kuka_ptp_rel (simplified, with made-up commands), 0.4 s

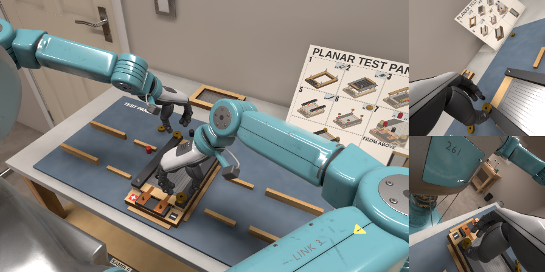R joints 107 42 -101 112 121 -57 -52, 391 -83 101, 0 -1 -100, -36 93 -1, 32, tips 15 24 124, 24 70 125, 6 70 125. L joints 110 24 -106 97 66 -57 64, 572 43 101, 0 1 -100, -94 34 1, 32, tips 15 -23 125, 23 -71 125, 6 -71 125. Torso joints 267. Base. Camera 64 -313 614, 66 35 -67, 47 -88 0

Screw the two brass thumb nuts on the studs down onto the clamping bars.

R: PTP_REL {A1 8.89, A2 4.23, A3 -9.91, A4 12.50, A5 -22.38, A6 15.68, A7 43.56}
R: GRIP(31.9)
L: PTP_REL {A1 -0.52, A2 -8.42, A3 0.79, A4 -4.04, A5 -2.07, A6 -19.29, A7 28.02}
L: GRIP(32.3)
